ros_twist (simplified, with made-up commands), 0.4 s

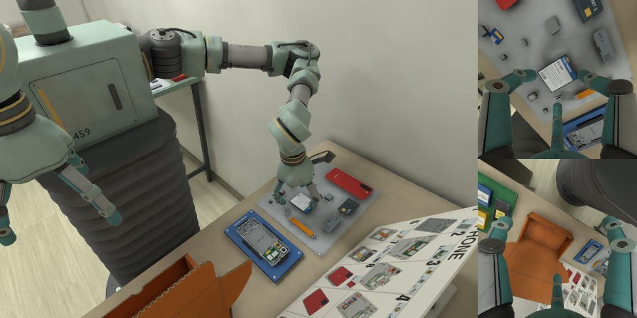R 312 -119 299, 0 0 -100, 0 100 0, 142, tips 0 -82 147, 71 41 147, -71 41 147. L 425 337 42, 11 17 -98, 99 -3 10, 74, tips 0 45 146, 39 -22 146, -39 -22 146. Base. Camera 684 -86 608, -57 48 -66, 67 75 -4

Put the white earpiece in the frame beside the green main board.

right_twist: {linear: {x: 0.001, y: 0.000, z: 0.000}, angular: {x: 0.00, y: 0.00, z: 0.00}}
right_gripper: {position: 0.142}
right_thumb: {thumb_x: 0.000, thumb_y: 0.000, thumb_z: 0.000}
right_index: {index_x: 0.000, index_y: 0.000, index_z: 0.000}
right_middle: {middle_x: 0.000, middle_y: 0.000, middle_z: 0.000}
left_twist: {linear: {x: 0.000, y: 0.002, z: -0.003}, angular: {x: 0.00, y: 0.00, z: 0.00}}
left_gripper: {position: 0.074}
left_thumb: {thumb_x: 0.000, thumb_y: 0.000, thumb_z: 0.000}
left_index: {index_x: 0.000, index_y: 0.000, index_z: 0.000}
left_middle: {middle_x: 0.000, middle_y: 0.000, middle_z: 0.000}
cmd_vel: {linear: {x: 0.000, y: 0.000}, angular: {z: 0.000}}
